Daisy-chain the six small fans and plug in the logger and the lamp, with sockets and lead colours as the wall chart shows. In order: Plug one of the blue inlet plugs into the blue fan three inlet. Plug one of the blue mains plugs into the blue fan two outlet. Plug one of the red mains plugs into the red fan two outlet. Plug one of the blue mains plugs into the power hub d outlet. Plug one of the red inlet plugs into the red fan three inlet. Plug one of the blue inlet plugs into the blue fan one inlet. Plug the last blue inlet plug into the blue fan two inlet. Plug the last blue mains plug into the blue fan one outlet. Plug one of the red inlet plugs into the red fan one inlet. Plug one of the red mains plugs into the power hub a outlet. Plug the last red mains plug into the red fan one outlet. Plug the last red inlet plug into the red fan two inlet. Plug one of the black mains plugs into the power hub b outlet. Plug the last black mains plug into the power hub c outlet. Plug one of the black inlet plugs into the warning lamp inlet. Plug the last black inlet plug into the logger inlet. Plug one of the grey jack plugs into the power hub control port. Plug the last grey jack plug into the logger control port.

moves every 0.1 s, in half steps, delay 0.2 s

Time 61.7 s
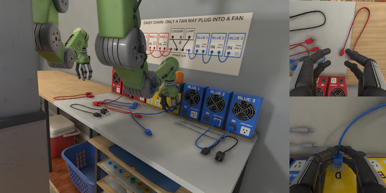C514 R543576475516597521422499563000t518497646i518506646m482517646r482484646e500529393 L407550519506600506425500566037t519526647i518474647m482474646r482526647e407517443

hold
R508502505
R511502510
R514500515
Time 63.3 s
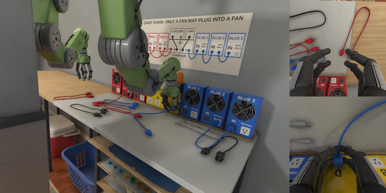C514 R545576477516596521422499563000t518497646i518506646m482517646r482484646e502528395 L408550519506600506425500566037t519526647i518474647m482474646r482526647e407517443

hold
hold
R498500497i500461472r500539476
R501500497t501517489i500473482m500469484r500530485
Rt501495498i500498496m500491496r500509496
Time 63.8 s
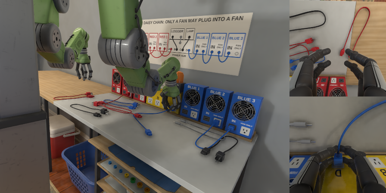C514 R545576477516596521422499563000t518497646i518506646m482517646r482484646e502528395 L407550519506600506425500566037t519526647i518474647m482474646r482526647e407517443

R501500497t501481500i500517500m500507500r500492500
Rt500478501i500522501m500509501r500490501
R500500500i500523501m500509501r500489501
Ri500511501r500493501
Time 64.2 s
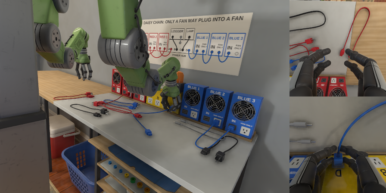C514 R545576477516596521422499563019t519482646i518517646m482522646r482479646e502528395 L407549519506600506425500566037t519526647i518474647m482474646r482526647e407517443

Ri500502500m500502500r500498500
R501502497
R500500496m500499500r500501500
R495490491
R491478485
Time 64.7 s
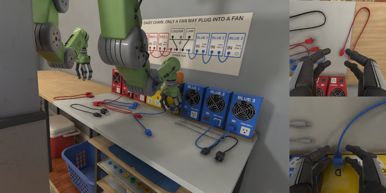C514 R545576478516596521422499563037t518474647i518527646m482527647r482473646e502528395 L407550519506600506425500566037t519526647i518474647m482474646r482526647e407517443

R490458468
R495446449
R510448424498500501500
R523460402497502502500
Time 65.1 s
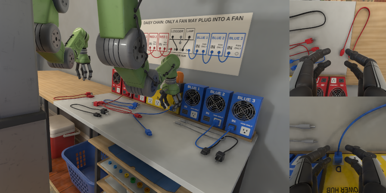C514 R544570473516596521422499563037t518474646i518527646m482526647r482474646e500528391 L407550519506600506425500566037t519526647i518474647m482474646r482526647e407517443

R534474390495502503500
R538482388493502504500
R541486389493502504500
R541486389493502504500
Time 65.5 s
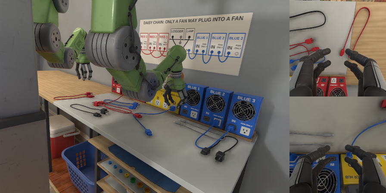C514 R549562454515597520423499563037t518474646i518527646m482526647r482474646e499529380 L407549519506600506425500566037t519526647i518474647m482474646r482526647e407517443

R541488389493500504500
R541488386493500504500
R541486386493502504500
R542486388491502505500
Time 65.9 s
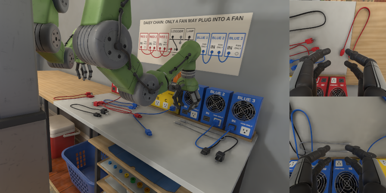C514 R557558432512598517423499564037t518474646i518527646m482526647r482474646e498529371 L407549519506600506425500566037t519526647i518474647m482474646r482526647e407517443

R543488390491502505500
R543488390493502504500
R545488389492502502500
R546488390492502502500
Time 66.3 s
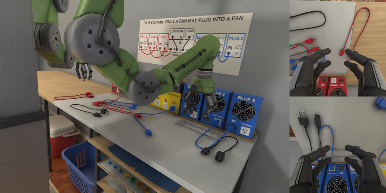C514 R565555409509599513424499565037t518474646i518527646m482526647r482474646e499525365 L407549519506600506425500566037t519526647i518474647m482474646r482526647e407517443

R543488390493502504500
R539486390495500503500
R531488397494500501500
R522490409
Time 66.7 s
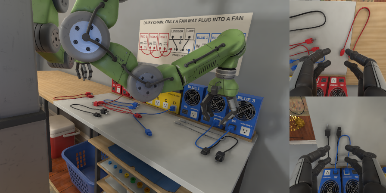C514 R574552387506599509424499565037t518474646i518527646m482526647r482474646e502520361 L407549519506600506425500566037t519526647i518474647m482474646r482526647e407517443

R516494434496502500500
R510498459
R505500481
Re499474498
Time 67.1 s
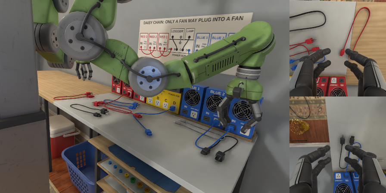C514 R579550371506600507425500566037t518474646i518527646m482526647r482474646e504517359 L407549518506600506425500566037t519526647i518474647m482474646r482526647e407517443

R499502498
hold
R499502498500500500500
hold
